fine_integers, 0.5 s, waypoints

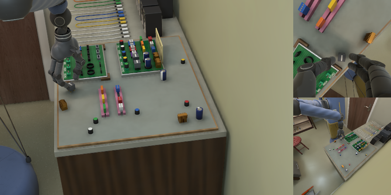R 556 -151 69, -1 0 -100, -72 -69 0, 36, tips 0 -30 177, 15 28 178, -15 28 178. Base. Camera 878 -1714 1112, -1 81 -59, 100 0 -3
55553,-15130,6867,28871,-12312,-83,3630,0,-3035,17661,1517,2845,17773,-1517,2843,17763,0,0,0

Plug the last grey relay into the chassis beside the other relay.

55682,-15150,4593,28781,-12540,-99,3640,0,-3046,17658,1517,2782,17770,-1517,2778,17755,1,2,0
